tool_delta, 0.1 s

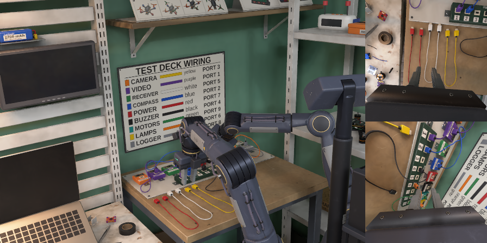R 105 680 1670, -28 71 64, -72 -60 35, 26. L -11 691 1406, -11 98 18, 85 0 53, 27. Base. Camera 821, -1 32 95, 100 5 0

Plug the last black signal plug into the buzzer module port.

R479479487501495554500 L500500500 B500500500
